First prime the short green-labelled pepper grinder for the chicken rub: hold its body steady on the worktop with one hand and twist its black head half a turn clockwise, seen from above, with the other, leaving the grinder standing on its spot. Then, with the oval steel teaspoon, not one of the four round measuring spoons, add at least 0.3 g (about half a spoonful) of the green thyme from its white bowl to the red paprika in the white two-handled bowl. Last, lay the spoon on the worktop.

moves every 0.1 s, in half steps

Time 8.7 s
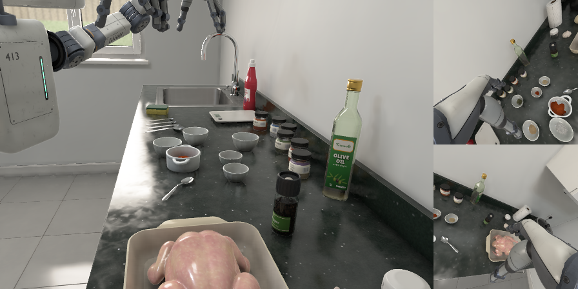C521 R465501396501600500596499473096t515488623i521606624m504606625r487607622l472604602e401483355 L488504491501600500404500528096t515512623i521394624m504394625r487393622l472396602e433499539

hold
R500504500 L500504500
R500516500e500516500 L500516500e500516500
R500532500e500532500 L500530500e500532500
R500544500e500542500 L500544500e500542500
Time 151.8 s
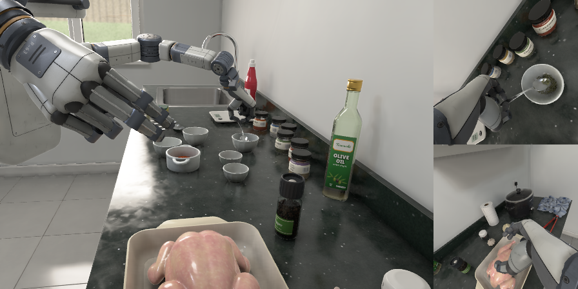C521 R481527340565565539552500415059t514510624i524583626m507583625r490540566l479539559e374522333 L524581521482596520404487477000t517463606i519444607m507456567r490459560l479459554e446522532

hold
hold
hold
hold
hold
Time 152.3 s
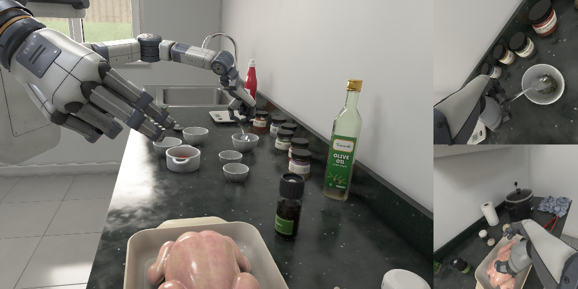C521 R481527340565565539552500415059t514510624i524583626m507583625r490540566l479539559e374522333 L524581521482596520404487477000t518463607i519444607m507456567r490459560l479459554e446522532

hold
L490492498514496500500
L482484496528492500500
L486484494532494502500
L492488496532498506500
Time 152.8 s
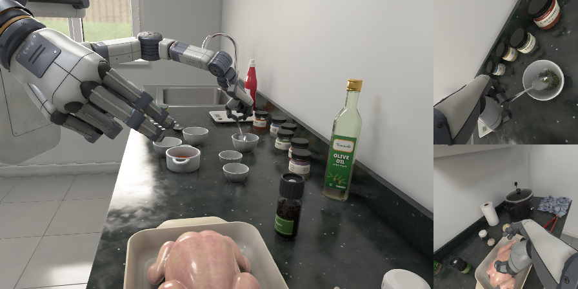C521 R481527340565565539552500415059t514510624i524583626m507583625r490540566l479539559e374522333 L521578521481592535405491471000t518463607i519444607m507456567r490459560l479459554e447521530

L494494494534500508500
L494498494532500508500
L496504494520500506500
L500512496
L504516498492500498500
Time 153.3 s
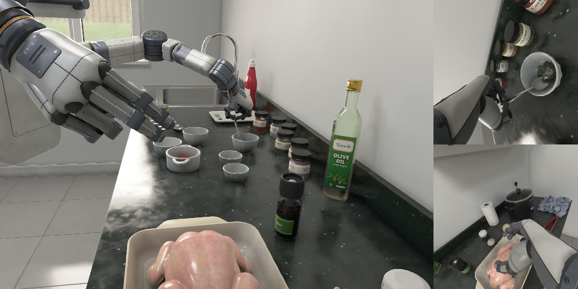C521 R481527340565565539552500415059t514510624i524583626m507583625r490540566l479539559e374522333 L520578520476581553405493469000t518463607i519444606m507456567r490459560l479459554e452520523

L504518498480500496500
L504520498476500494500
L506520496478500494500
L506518492480500494500
L506516492480500494500
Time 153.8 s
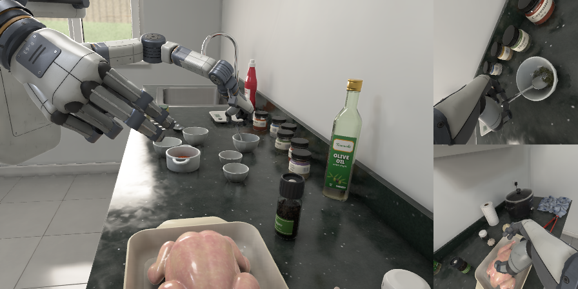C521 R481527340565565539552500415059t514510624i524583626m507583625r490540566l479539559e374522333 L521584518480591537405491471000t518463607i519444606m507456567r490459560l479459554e450522527

L504512494484500496500
L502506500490500498500
L500500500492500498500
L500496502494500498500
L500492506494500498500
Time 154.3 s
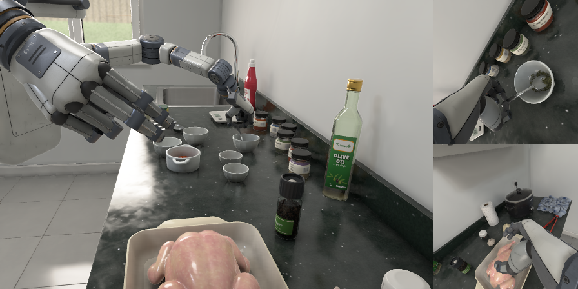C521 R481527340565565539552500415059t514510624i524583626m507583625r490540566l479539559e374522333 L522585517483595527404491472000t518463607i519444606m507456567r490459560l479459554e448523530

L500488510492500498500
L500484514490500498500
L500484518490500496500
L502490512494500498500
hold
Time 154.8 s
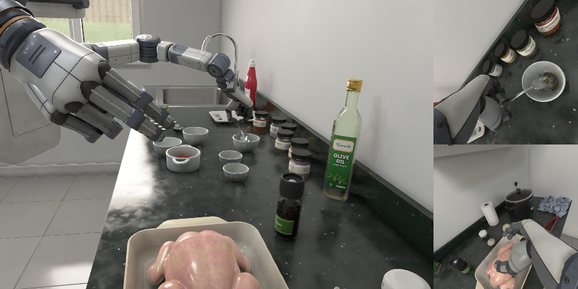C521 R481527340565565539552500415059t514510624i524583626m507583625r490540566l479539559e374522333 L522582521485597520404490473000t518463607i519444606m507456567r490459560l479459554e445523534

hold
hold
hold
Lt501496498
hold
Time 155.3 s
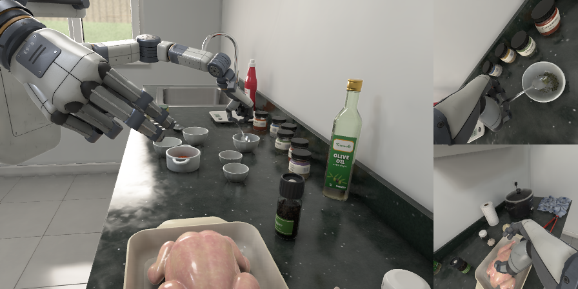C521 R481527340565565539552500415059t514510624i524583626m507583625r490540566l479539559e374522333 L522582520484597520404490473000t518463607i519444606m507456567r490459560l479459554e445523533

hold
hold
hold
hold
hold
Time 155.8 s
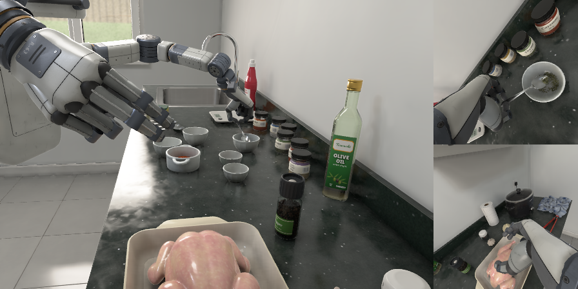C521 R481527340565565539552500415059t514510624i524583626m507583625r490540566l479539559e374522333 L522582520484597520404490473000t518463607i519444606m507456567r490459560l479459554e445523533

L506492502510502506500
L514486502520504514500
L514486498526502514500
L510492496528500510500
L510494496528500506500
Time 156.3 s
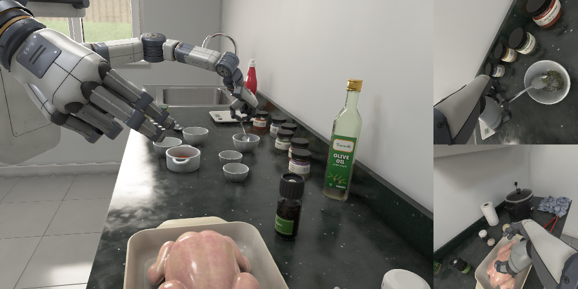C521 R481527340565565539552500415059t514510624i524583626m507583625r490540566l479539559e374522333 L525579521477590537405487472000t518463607i519444606m507456567r490459560l479459554e451521525

L510498496526500506500
L506506496518500504500
L502512496508500502500
L498514494496500498500
L498516492484500496500
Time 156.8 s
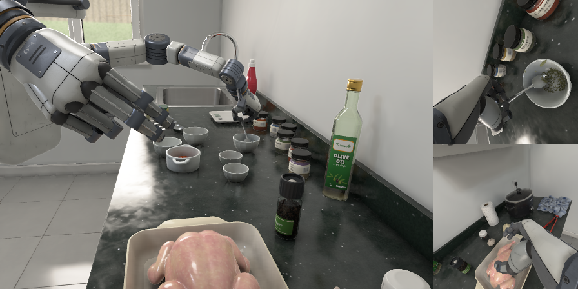C521 R481527340565565539552500415059t514510624i524583626m507583625r490540566l479539559e374522333 L526580520475584547405488470000t518463607i519444606m507456567r490459560l479459554e454522519

L498516492480500496500
L498516490482500496500
L498516488482500496500
L498514490484500496500t501495497i500502499
L498512494484500496500
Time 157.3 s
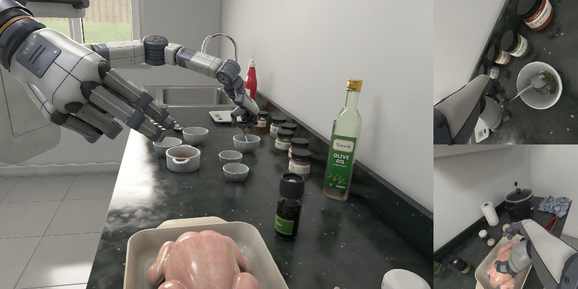C521 R481527340565565539552500415059t514510624i524583626m507583625r490540566l479539559e374522333 L525584517477591534405487472000t518463607i519444606m507456567r490459560l479459554e452524524

L500512498484500496500
L500504502488500496500
L500496504492500496500
L498490506492500498500
L496488508492500498500
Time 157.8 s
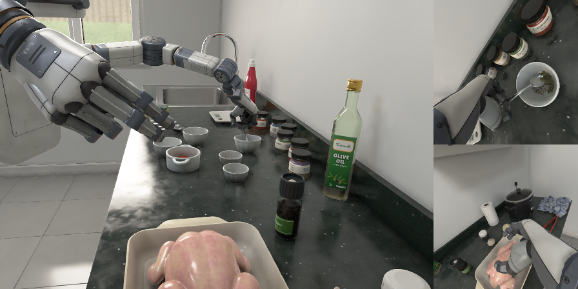C521 R481527340565565539552500415059t514510624i524583626m507583625r490540566l479539559e374522333 L525585517481596522404487474000t518462607i519444606m507456567r490459560l479459554e449524528

L496486512490500498500
L494486514490500498500
L496490510494500498500
L498496504
hold
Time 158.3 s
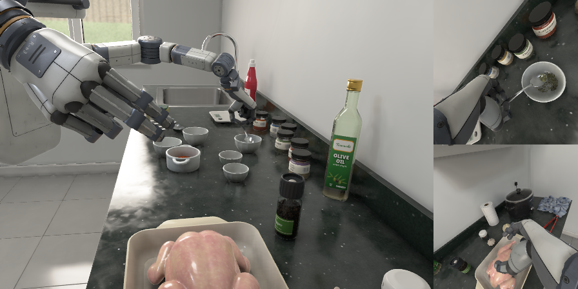C521 R481527340565565539552500415059t514510624i524583626m507583625r490540566l479539559e374522333 L524582519482597516404487475000t518462607i519444606m507456567r490459560l479459554e446524532

hold
hold
hold
hold
L502492502496502496500
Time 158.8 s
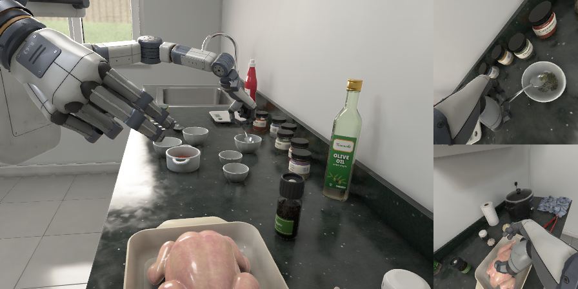C521 R481527340565565539552500415059t514510624i524583626m507583625r490540566l479539559e374522333 L524582519482597516404487475000t518462607i519444606m507456567r490459560l479459554e446524532

L500484502492506494500
L488476496490514492500
L474474484488518494500
L454482469492520500500
L437490453496522504500e466492528
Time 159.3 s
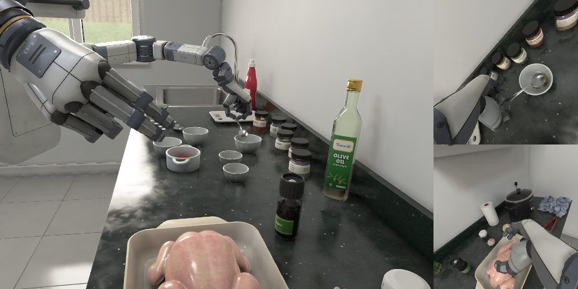C521 R481527340565565539552500415059t514510624i524583626m507583625r490540566l479539559e374522333 L519577516489599510401490489000t518462607i519444606m507456567r490459560l479459554e439524539

L427496445498522508500e472494522
L423496441500522512500
L423498443500522512500
L423496443500522512500
L425496443500520510500
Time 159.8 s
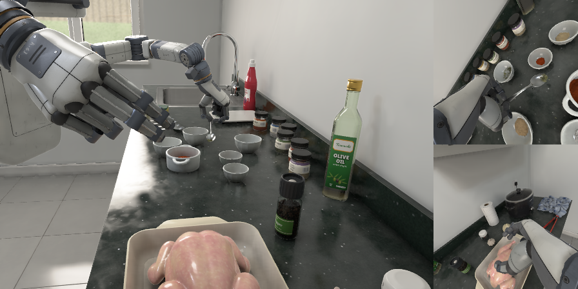C521 R481527340565565539552500415059t514510624i524583626m507583625r490540566l479539559e374522333 L498576500483598513402482510000t518462607i519444606m507456567r490459560l479459554e433524544

L431498447500518510500
L450498461500514508500
L468498476500510506500
L484500488
hold
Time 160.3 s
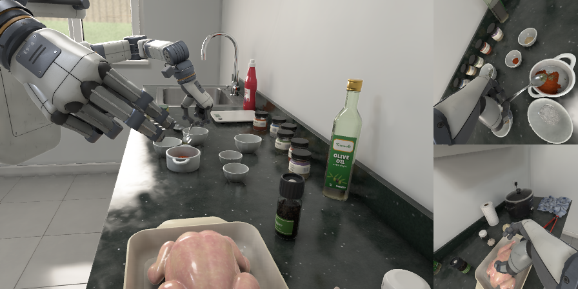C521 R481527340565565539552500415059t514510624i524583626m507583625r490540566l479539559e374522333 L486575491479597516405476520000t518462607i519444606m507456567r490459560l479459554e432523544

hold
hold
hold
hold
L500496496508500500500
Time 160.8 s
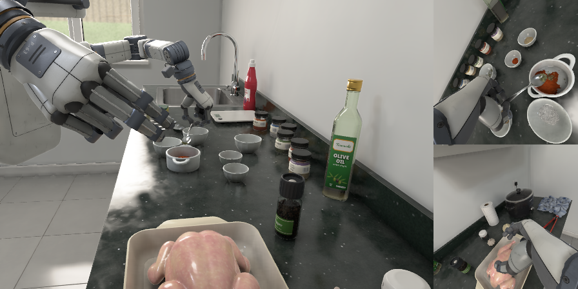C521 R481527340565565539552500415059t514510624i524583626m507583625r490540566l479539559e374522333 L486576491479597516405476520000t518462607i519444606m507456567r490459560l479459554e432523544

L500492492518500498500
L498486482534502494500
L496480476548502491500e559460439
L494476468558500487500e569450417
L494476464560500487500
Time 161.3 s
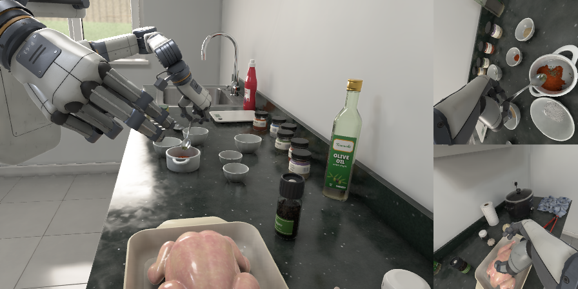C521 R481527340565565539552500415059t514510624i524583626m507583625r490540566l479539559e374522333 L485572488484589543404476514000t518462607i519444606m507456567r490459560l479459554e445515531

L494478458558500489500
L493482456554500489500e547456375
L491486456550502489500e529450372
L492484458548502491500e515456370
L494486458546500491500e503468370
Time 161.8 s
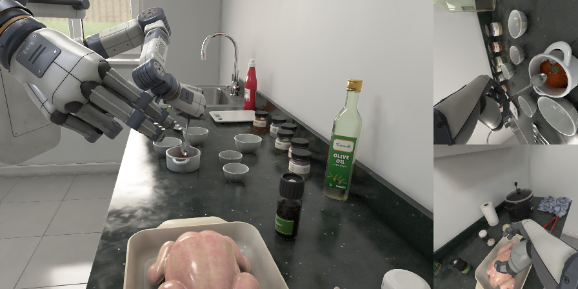C521 R481527340565565539552500415059t514510624i524583626m507583625r490540566l479539559e374522333 L483565477493553585401483502000t518462607i519444606m507456567r490459560l479459554e456504497

L494488460544500491500e497488380
L494490464538500494500e495506404
L494492472530502496500e491506424
L496492486516502498500t499495497i500502500e492498458
L500490500500500500500e494490496
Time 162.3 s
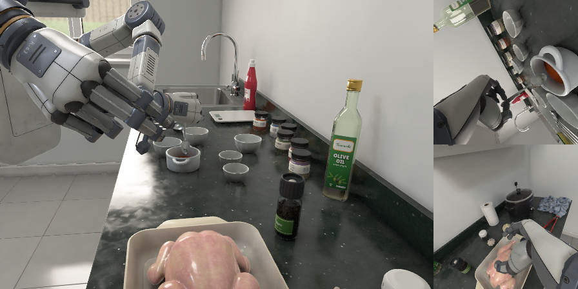C521 R482527340565565539552500415059t514510624i524583626m507583625r490540566l479539559e374522333 L482562470495525597401489498000t518462607i519444606m507456567r490459560l479459554e454502474

L504486518480500504500
L508480534464500506500e489456580
L517478550456498507500e483456606
L527482558452496507500e481476624
L543492564458492502500e485504620
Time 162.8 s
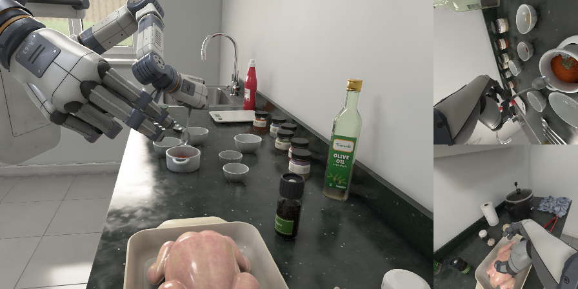C521 R481527340565565539552500415059t514510624i524583626m507583625r490540566l479539559e374522333 L485557479492553584401484500000t517462606i519444607m507456567r490459560l479459554e451494497

L555502567468490498500
L567508571474488496500
L573512573478486494500e495542568
L575514571482484492500e501554558
L575516573482484492500e501552546
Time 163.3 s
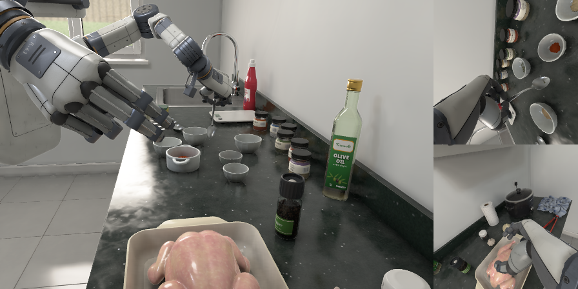C521 R481527340565565539552500415059t514510624i524583626m507583625r490540566l479539559e374522333 L503560498485573567401486492000t517462606i519443607m507456567r490459560l479459554e449503518

L575516571482486492500e500546534
L573514569482486492500e502540522
L567514563482486494500
L557512553486490494500
L540508538490494494500
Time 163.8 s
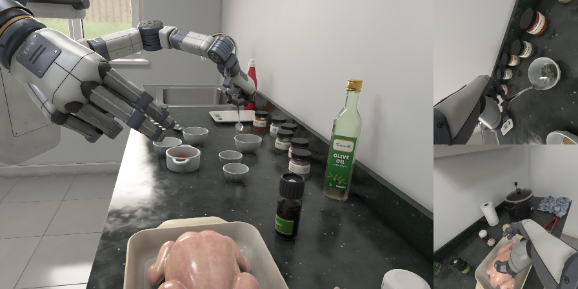C521 R481527340565565539552500415059t514510624i524583626m507583625r490540566l479539559e374522333 L522564515481584551402489481000t517462606i519444607m507456567r490459560l479459554e450513523

L524506522494496496500
L512502508
hold
hold
hold
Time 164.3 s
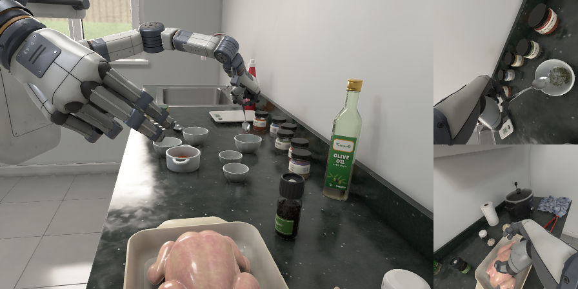C521 R481527340565565539552500415059t514510624i524583626m507583625r490540566l479539559e374522333 L525565518481585548403490479000t517462606i519443607m507456567r490459560l479459554e451514522

hold
hold
L500500496506500498500
L502502490514502496500
L502504482528504494500t501496498i501504498
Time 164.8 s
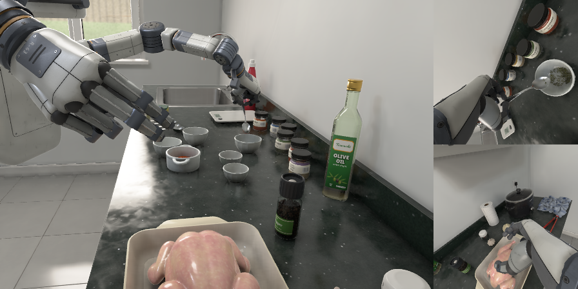C521 R481527340565565539552500415059t514510624i524583626m507583625r490540566l479539559e374522333 L525565517483583553402493480000t517462606i519443607m507456567r490459560l479459554e451513521

L502508478538504492500
L502514480542504494500e524516462
L502520484540502498500e524524460
L500522494532502502500e518520468
L496520504522502504500
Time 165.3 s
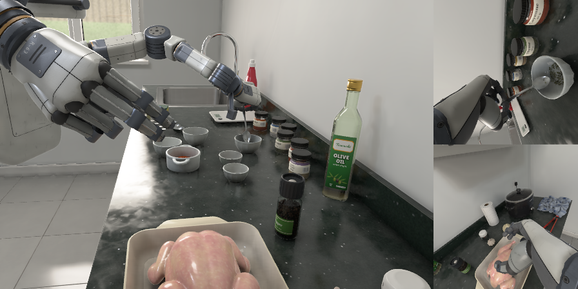C521 R482527340565565539552500415059t514510624i524583626m507583625r490540566l479539559e374522333 L526568514488561579402504482000t518462606i519444607m507456567r490459560l479459554e457517512

L492514512512500502500
L492506516
L492502520
L492500522
L494500520
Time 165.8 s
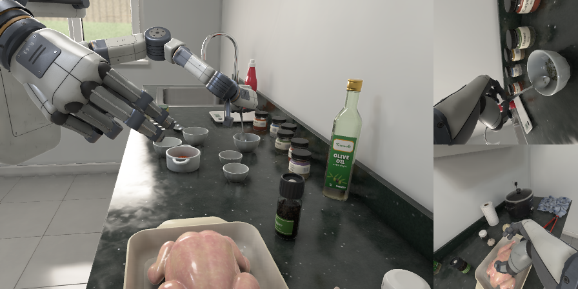C521 R481527340565565539552500415059t514510624i524583626m507583625r490540566l479539559e374522333 L524570519487556582402504482000t518462606i519444607m507456567r490459560l479459554e456518514

L494500518
L494500514
L496500510
hold
hold
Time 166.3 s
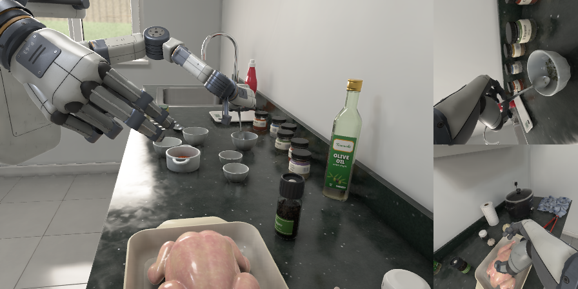C521 R481527340565565539552500415059t514510624i524583626m507583625r490540566l479539559e374522333 L523570522487556582402504482000t518462606i519444607m507456567r490459560l479459554e455518517

hold
hold
hold
hold
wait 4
L506504502498498500500
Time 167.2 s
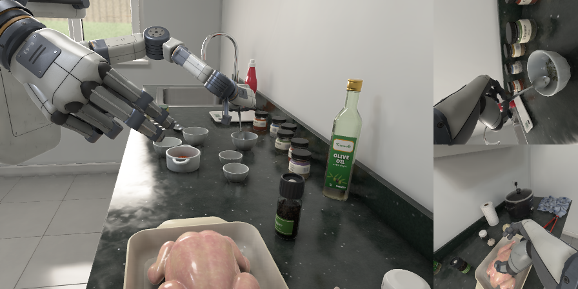C521 R481527340565565539552500415059t514510624i524583626m507583625r490540566l479539559e374522333 L523570522487557581402504482000t518462606i519444607m507456567r490459560l479459554e455518517

L512510502496496500500
L510516506488498498500
L504518510480500494500
L500518512474500492500
L498518508472500492500
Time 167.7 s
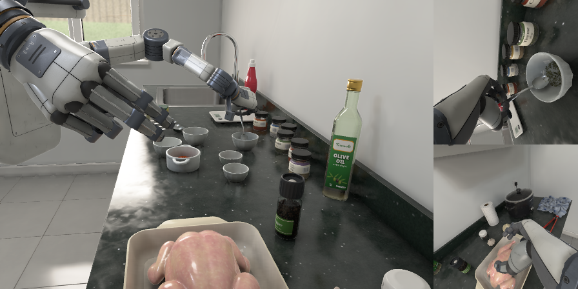C521 R481527340565565539552500415059t514510624i524583626m507583625r490540566l479539559e374522333 L525575524489570571402504480000t518462607i519444607m507456567r490459560l479459554e453519520

L496520504470500492500
L496522502470500492500
L494522500472500492500
L494520498474500494500
L494520496476500494500
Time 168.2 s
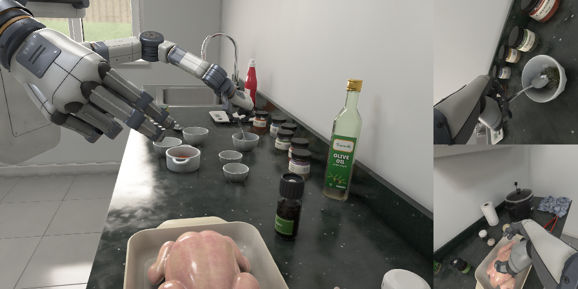C521 R481527340565565539552500415059t514510624i524583626m507583625r490540566l479539559e374522333 L524581523494587550402505479000t518462607i519444607m507456567r490459560l479459554e448521529

L494520492478500494500
L496518490478498494500
L498516490480498496500
L500514492484500496500
L500512492486500496500
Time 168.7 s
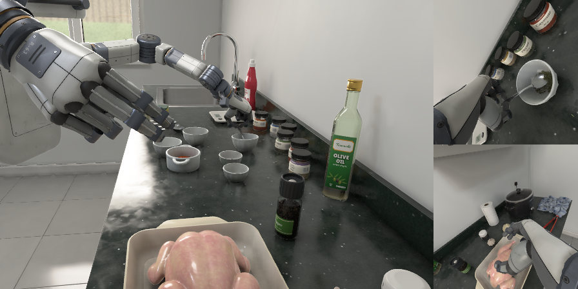C521 R481527340565565539552500415059t514510624i524583626m507583625r490540566l479539559e374522333 L523586520498594533403506477000t518462607i519444607m507456567r490459560l479459554e444523534

L500506496488500496500
L498500500492500498500t501497499
L498494506492500498500
L498488508492500498500
L498484512492500498500
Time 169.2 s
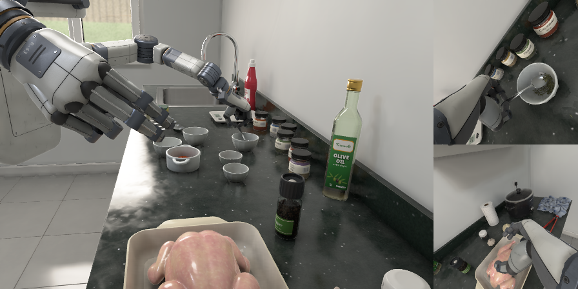C521 R481527340565565539552500415059t514510624i524583626m507583625r490540566l479539559e374522333 L523585520500597525403506477000t518462607i519444607m507456567r490459560l479459554e441524537

L500484512492500498500
L500490510494500498500
L500496504
hold
hold
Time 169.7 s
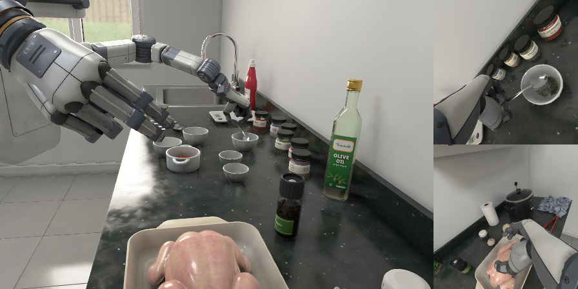C521 R481527340565565539552500415059t514510624i524583626m507583625r490540566l479539559e374522333 L523583522501598521403506477000t518462607i519444607m507456567r490459560l479459554e439524539

hold
hold
hold
hold
hold
